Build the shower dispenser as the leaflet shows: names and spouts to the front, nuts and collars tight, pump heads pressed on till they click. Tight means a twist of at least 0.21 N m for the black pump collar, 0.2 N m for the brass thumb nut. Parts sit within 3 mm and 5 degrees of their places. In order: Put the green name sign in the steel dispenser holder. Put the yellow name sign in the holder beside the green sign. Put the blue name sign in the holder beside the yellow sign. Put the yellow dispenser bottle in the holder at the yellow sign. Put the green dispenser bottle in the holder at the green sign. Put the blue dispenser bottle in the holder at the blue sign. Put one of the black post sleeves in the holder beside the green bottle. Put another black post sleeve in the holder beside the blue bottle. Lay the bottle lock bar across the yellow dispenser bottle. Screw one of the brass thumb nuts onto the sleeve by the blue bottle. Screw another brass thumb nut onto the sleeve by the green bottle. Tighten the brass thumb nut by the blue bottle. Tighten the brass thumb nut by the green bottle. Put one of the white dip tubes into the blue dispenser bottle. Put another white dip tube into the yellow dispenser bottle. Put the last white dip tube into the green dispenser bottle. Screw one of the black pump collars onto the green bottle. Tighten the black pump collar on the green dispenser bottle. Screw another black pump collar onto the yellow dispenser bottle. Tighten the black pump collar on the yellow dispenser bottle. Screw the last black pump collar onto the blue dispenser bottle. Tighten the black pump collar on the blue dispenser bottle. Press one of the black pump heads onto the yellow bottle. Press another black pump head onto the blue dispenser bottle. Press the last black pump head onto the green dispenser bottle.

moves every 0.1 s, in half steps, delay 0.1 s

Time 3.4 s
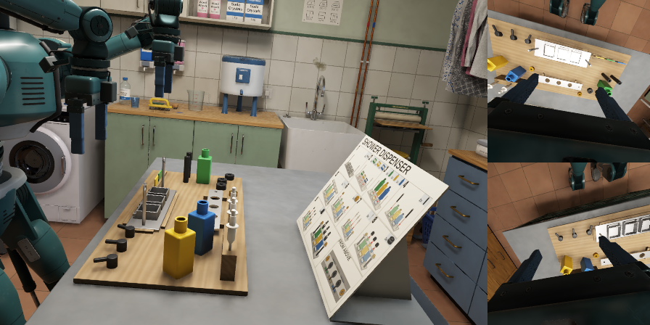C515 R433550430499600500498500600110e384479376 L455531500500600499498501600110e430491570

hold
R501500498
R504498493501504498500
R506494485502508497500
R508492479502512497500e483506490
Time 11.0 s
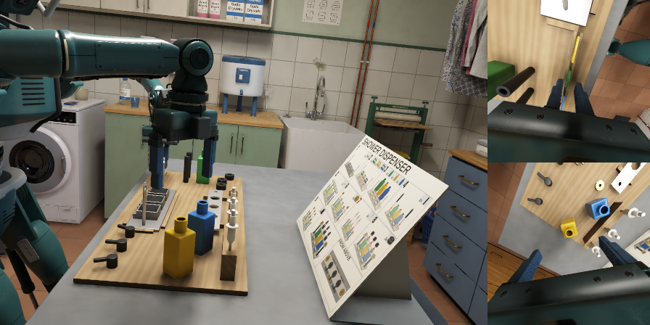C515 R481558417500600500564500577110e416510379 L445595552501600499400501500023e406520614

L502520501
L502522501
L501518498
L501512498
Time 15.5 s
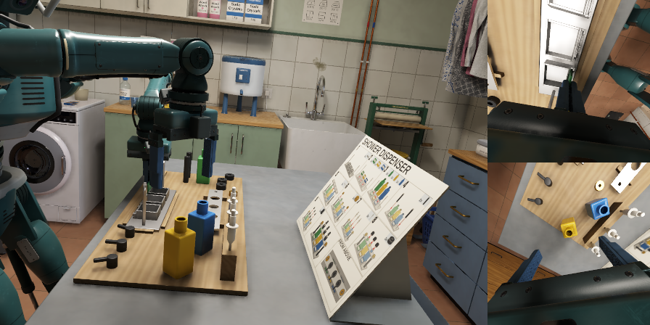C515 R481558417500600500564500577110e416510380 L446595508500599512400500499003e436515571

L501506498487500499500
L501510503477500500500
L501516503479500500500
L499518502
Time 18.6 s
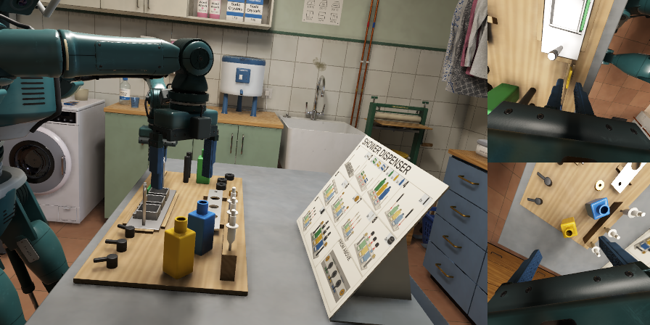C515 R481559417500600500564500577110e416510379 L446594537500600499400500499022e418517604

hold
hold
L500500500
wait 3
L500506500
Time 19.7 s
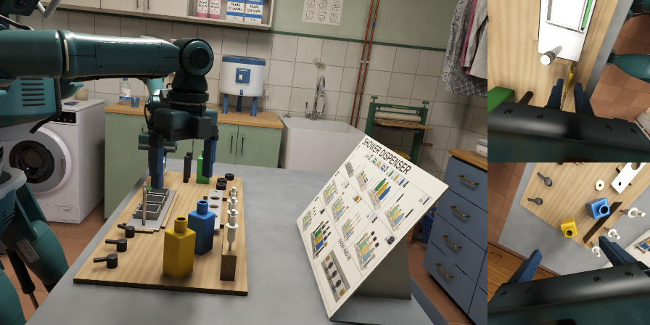C515 R481558417500600500564500577110e416510380 L446598537500600499400500499022e418519603

L500512500
hold
hold
hold
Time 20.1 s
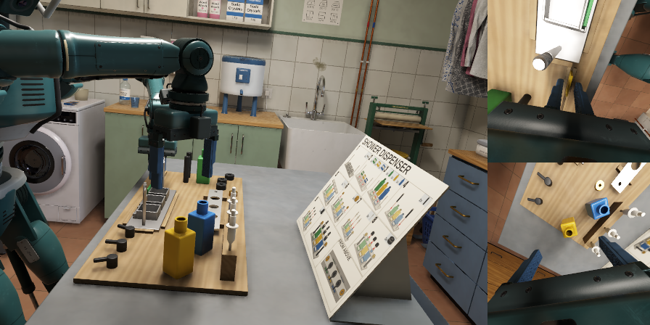C515 R481558417500600500564500577110e416510380 L446601537500600499400500499022e419520603

L500500500500500500478
hold
hold
hold
hold
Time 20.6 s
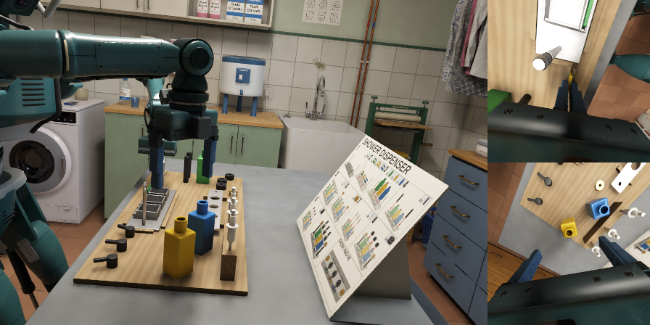C515 R481558417500600500564500577110e416510380 L446601537500600499400500499004e419520603

hold
L500494500
L500484500
L500462496
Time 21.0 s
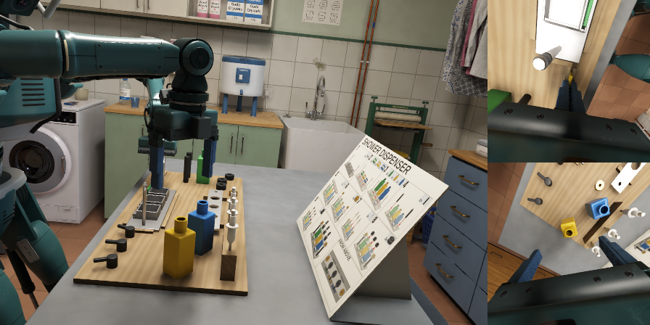C515 R481558417500600500564500577110e416510380 L446600537500600499400500499003e419520603

L500434488
L499412481
L499398469e507448481
L501412447
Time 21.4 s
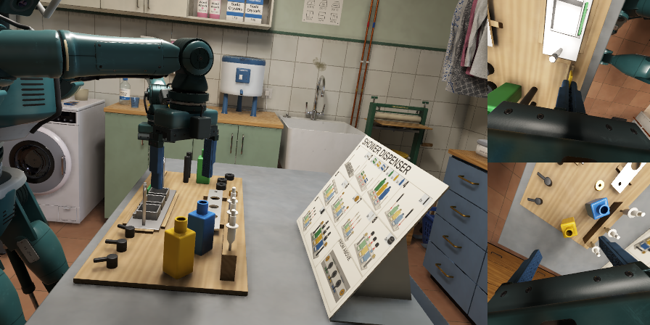C515 R481558417500600500564500577110e416510380 L446587534501600499400501499003e418515603

L502440422
L502470402502500501500
L503488384
L501510383e554492392
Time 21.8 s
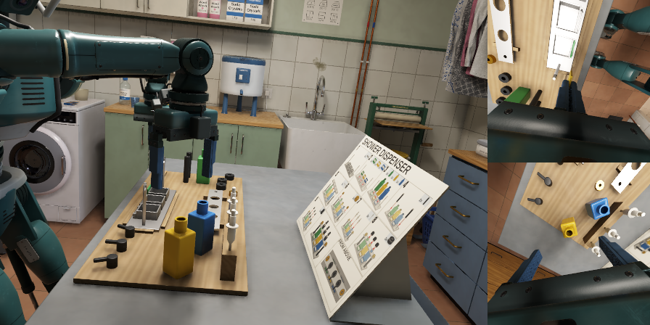C515 R481558417500600500564500577110e416510380 L446573519500600500400500499003e426506591

L502532394
L501558419
L501578447
L501574470
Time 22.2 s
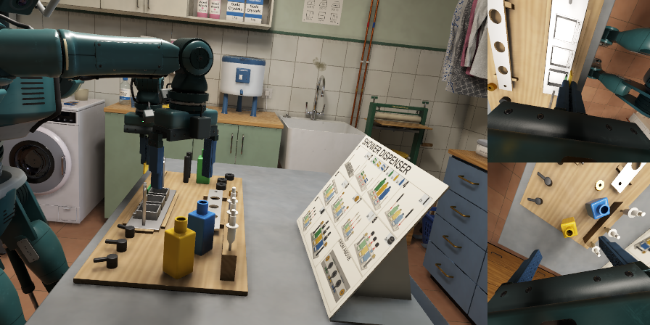C515 R481558417500600500564500577110e416510379 L446579496500600501400500499003e436508569

L502552485
L501528494
hold
hold
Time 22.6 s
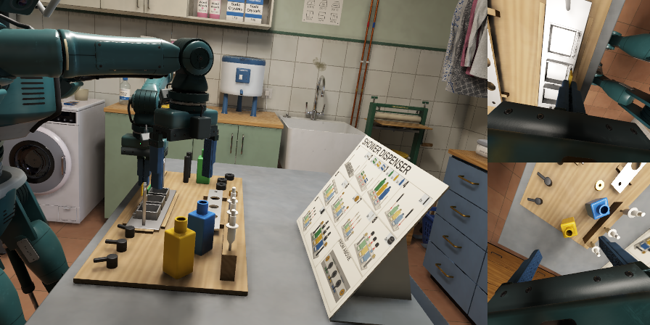C515 R481558417500600500564500577110e416510379 L446591492500600500400500499003e438514564

L500500500
hold
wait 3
L499508502485500498500
L501514503470500499500
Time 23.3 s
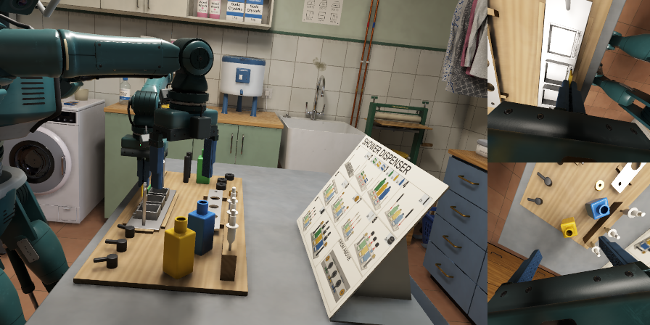C515 R481558417500600500564500577110e416510379 L446591492500600499400500499003e438515564

L502514504477498500500
L503510502
L503510499500500500500
L502510501
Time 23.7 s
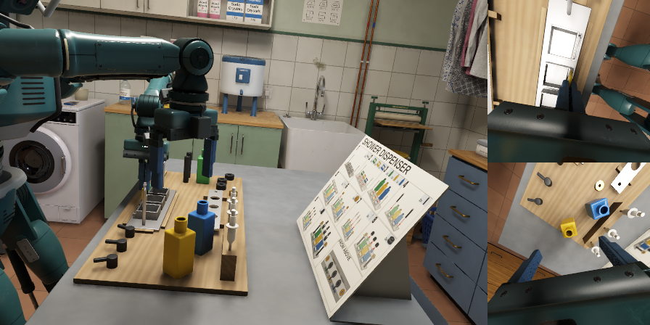C515 R481558417500600500564500577110e416510380 L446594492500599485400500498003e437519572

L500508504
L499504506503500499500
L499506502514500499500
L501510498525500501500
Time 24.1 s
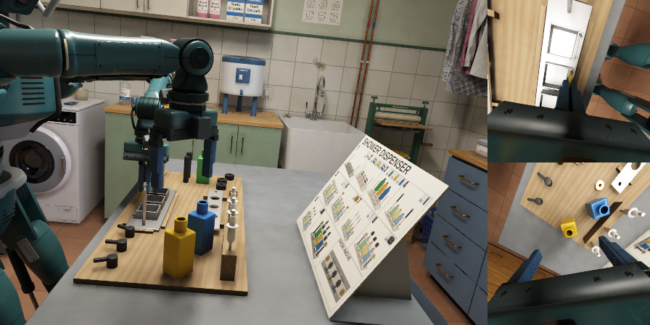C515 R481558417500600500564500577110e416510379 L446595493501599487400501499003e437519572

L499516497521500500500
L498520499510500499500
hold
L500504500502500501500
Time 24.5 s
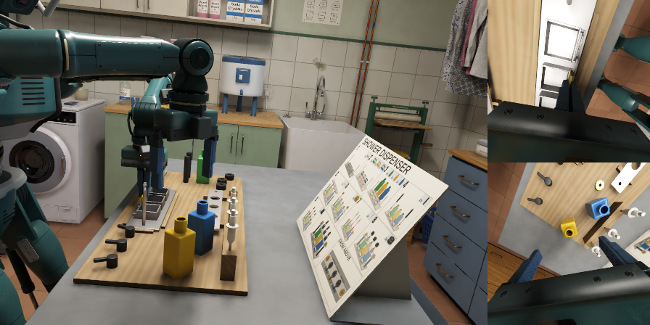C515 R481558417500600500564500577110e416510379 L446598492501600498400501499003e439519564

hold
hold
L500500500500500500519
hold
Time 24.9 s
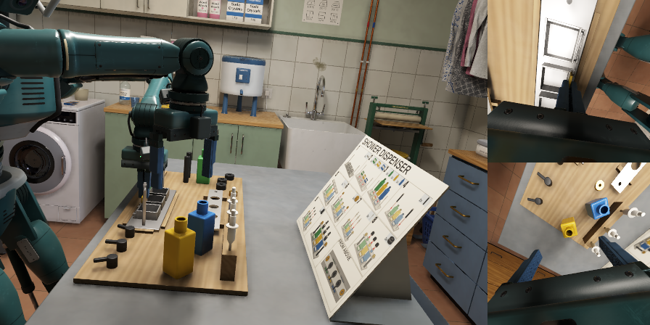C515 R481558417500600500564500577110e416510379 L446599492500600499400500499003e439519563

hold
hold
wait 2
L500498500
L501486503
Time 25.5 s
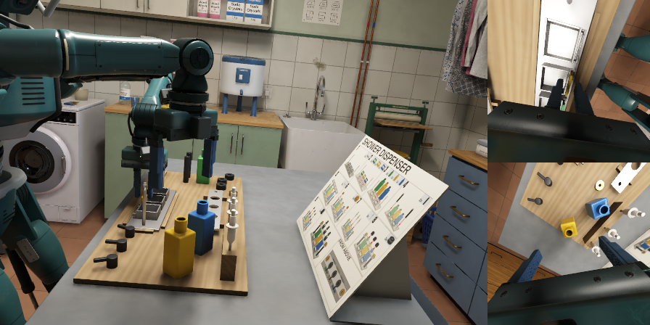C515 R481558417500600500564500577110e416510379 L446599492500600499400500498022e439519563

L499470509
L500440521
L499414534e482446543
L497406552e474442557
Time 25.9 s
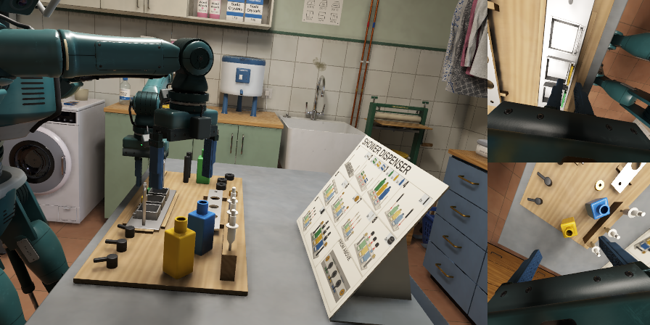C515 R481558417500600500564500577110e416510379 L446589495501600499400501499022e438515567

L499420569
L499448592
L497476612
L498492626
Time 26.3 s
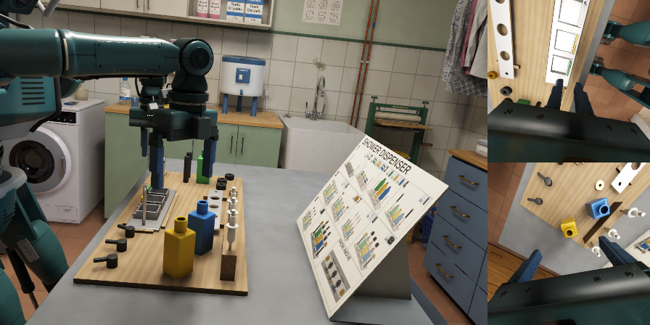C515 R481558417500600500564500577110e416510379 L446574512501600499400501499022e431506582

L497500628
L498510626e419516594
L498524622e417520583
L497546612502502501500
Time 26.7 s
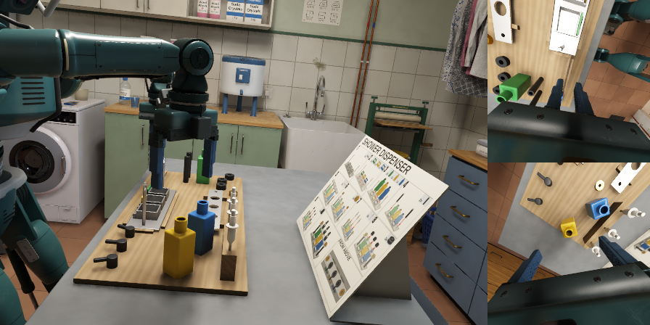C515 R481558417500600500564500577110e416510379 L446575539501600499400501498022e415509605

L499566604
L499576592
L498572578
L499554553
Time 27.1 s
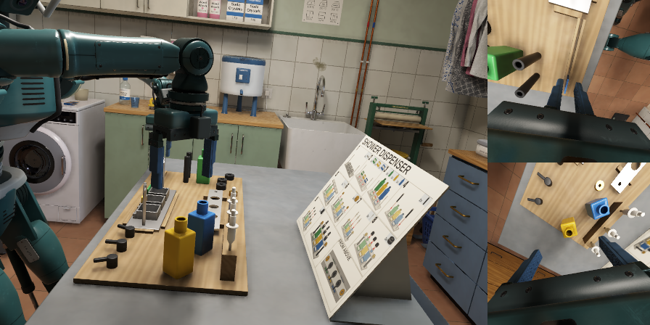C515 R481558417500600500564500577110e416510379 L446589561500600499400500499022e400517617

L499534530
L500516512
L501506503
hold
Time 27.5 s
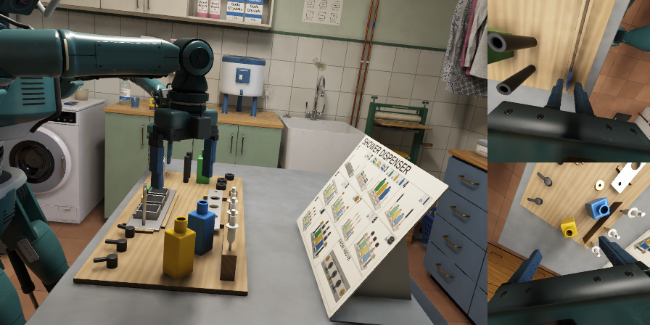C515 R481558417500600500564500577110e416510379 L445596567501600499400501499022e395521620

hold
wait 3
L500504500
L500510500
L499518502
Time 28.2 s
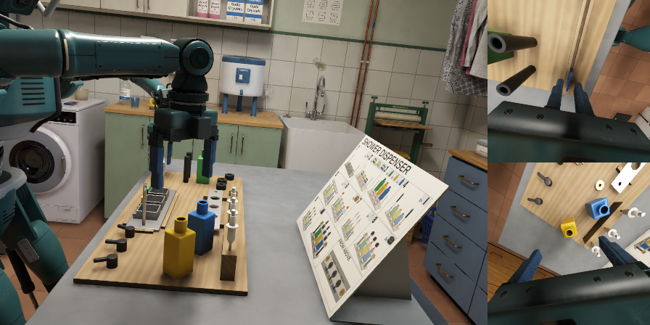C515 R481558417500600500564500577110e416510379 L446596567501600499400501499022e395521620

L499522502
L500518500
L500512500
L500506500
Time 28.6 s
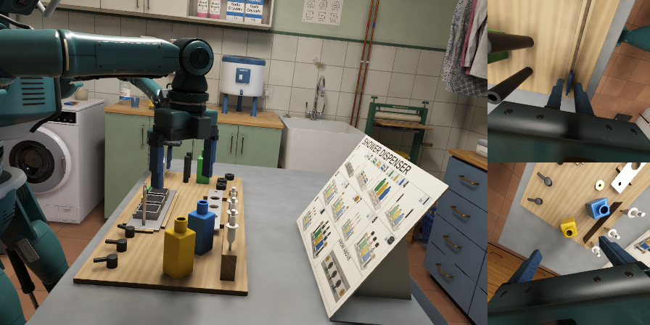C515 R481558417500600500564500577110e416510380 L445600567501600499400501499022e396522620

hold
hold
L500500500500500500478
hold
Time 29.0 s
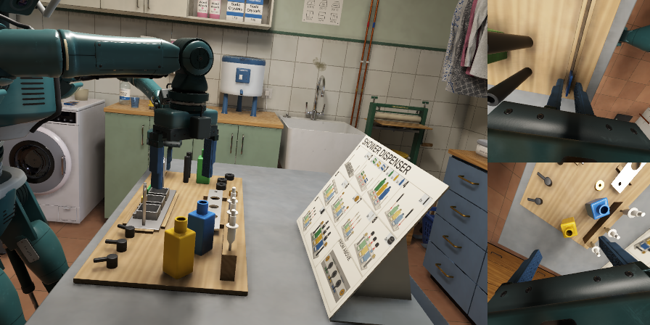C515 R481558417500600500564500577110e416510380 L445601567501600499400501499021e396523620

hold
hold
L500498500
L500490500
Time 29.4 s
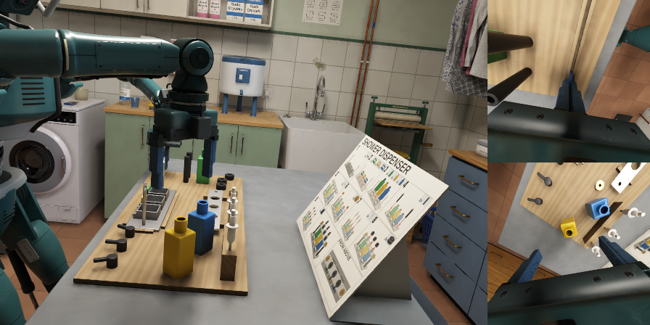C515 R481558417500600500564500577110e416510380 L445601567501600499400501499003e396523620

L500476500
L500450500e492480502
L500426500
L499408495
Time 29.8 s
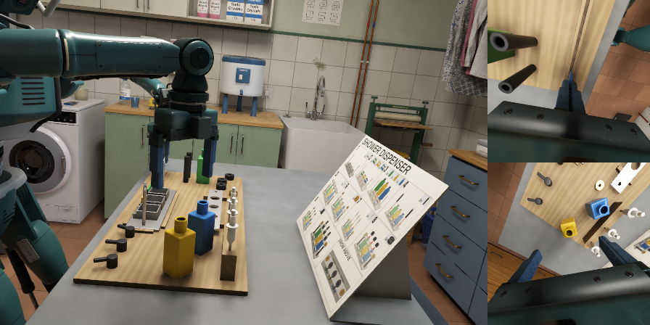C515 R481558417500600500564500577110e416510379 L446593567501600499400501499003e395520620

L499404486
L500422461
L501448431
L503474404e571464454
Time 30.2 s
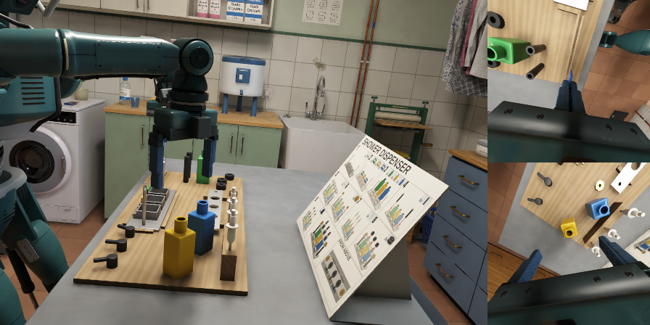C515 R481558417500600500564500577110e416510379 L445575561501600500400501499003e395515620

L504492386e585464438
L503500379e589474427
L502500378e585480418
L502500378e579482409
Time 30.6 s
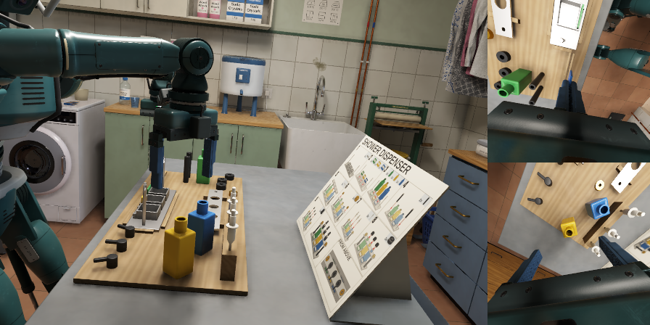C515 R481558417500600500564500577110e416510379 L446573536500600500400500499003e412508607

L502500378e571484403
L500500377
L502500378
L501504383
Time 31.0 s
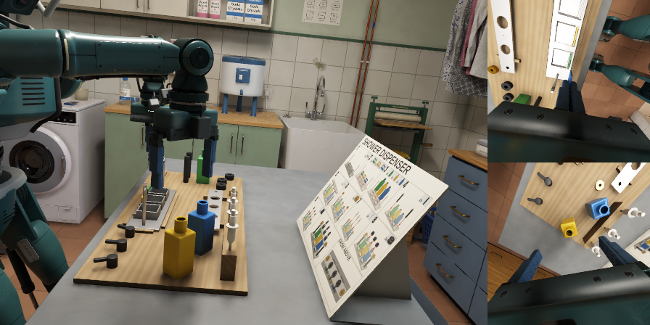C515 R481558417500600500564500577110e416510380 L446572510500600500400500499003e428505585

L502510385
L502530394
L502552409
L504568430e515532427
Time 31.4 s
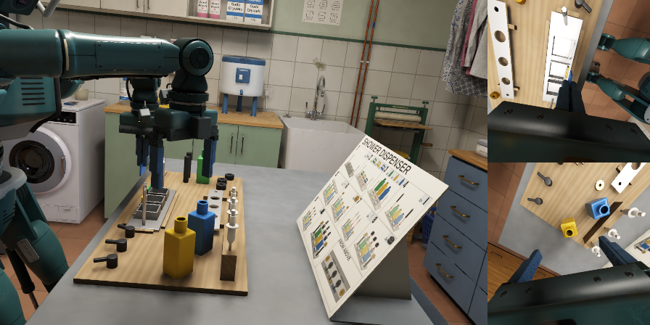C515 R481558417500600500564500577110e416510380 L445577486500600500400500499003e437507562

L503572448
L502554469
L502534485
L502514497
